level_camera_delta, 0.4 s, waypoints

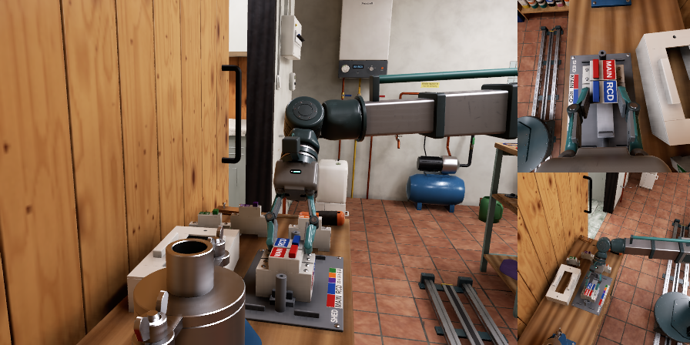R 53 238 609, -13 76 -64, -98 0 20, 44. Camera 309, 0 21 98, 100 -2 0

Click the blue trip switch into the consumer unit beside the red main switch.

R500516499500500500489
